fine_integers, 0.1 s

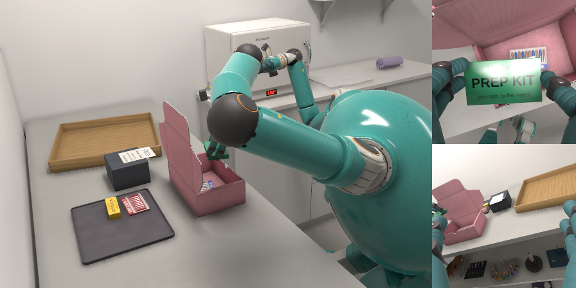R 447 -387 224, 67 74 -7, 68 -65 -35, 126, tips 0 -75 146, 12 74 147, -12 74 147. L 436 149 173, 37 16 -92, 30 -95 -5, 82, tips 0 50 145, 12 -47 147, -12 -52 147. Base. Camera 177 1036 598, 25 -87 -42, -97 -25 -5
44726,-38713,22397,-18134,-4361,-14370,12610,0,-7489,14558,1151,7364,14674,-1151,7364,14674,43552,14876,17330,-29379,-4330,-6001,8202,0,5002,14550,1152,-4669,14671,-1152,-5150,14653,0,0,0

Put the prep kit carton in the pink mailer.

44713,-38696,22397,-18123,-4370,-14371,12610,0,-7487,14559,1151,7360,14675,-1151,7360,14675,46402,12081,14177,-29449,-4485,-5707,6684,0,4309,14556,1151,-4550,14676,-1152,-4213,14658,-2,2,0
